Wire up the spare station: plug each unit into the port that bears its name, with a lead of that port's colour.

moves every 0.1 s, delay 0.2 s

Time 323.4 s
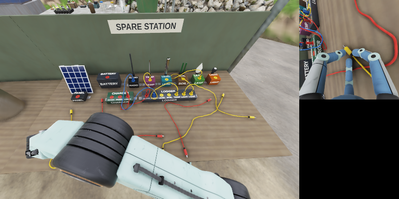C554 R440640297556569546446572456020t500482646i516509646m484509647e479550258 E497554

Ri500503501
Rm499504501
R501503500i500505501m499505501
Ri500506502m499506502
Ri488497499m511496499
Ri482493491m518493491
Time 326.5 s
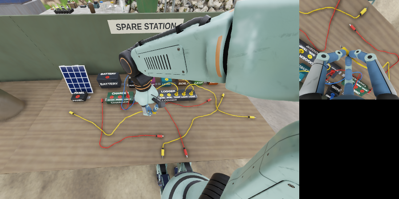C554 R505603307515598486402513483008t500482646i509503644m492503644e545508256 E497554

R544493510504525516500
R542494512507526515500
R539495513509526515500
R535496515511526515500
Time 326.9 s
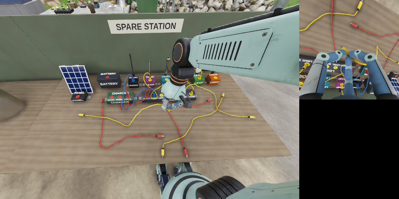C554 R524600311485598490403487520008t500482646i509503644m492503644e555504242 E497554

R529498518513525515500
R522500523516524514500
R514502528517522513500
R501505536516518513500
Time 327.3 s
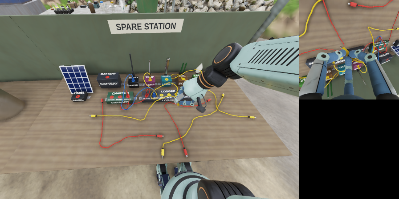C554 R538598320463591518423459550008t500482646i509503644m492503644e552503231 E497554

R489509542513513512500
R478515544510509510500
R471520543507505507500
R469527538503502504500
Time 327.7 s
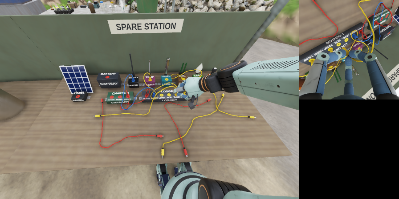C554 R537601336455577546446436555008t500482646i509503644m492503644e551503235 E497554

R471532532501501503500
R478532521
R486529511
R493518504501499500500
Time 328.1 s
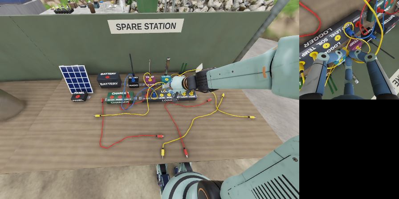C554 R526613351453573550452431555008t500482646i509503644m492503644e553507254 E497554

R496508501
R498503500
hold
hold
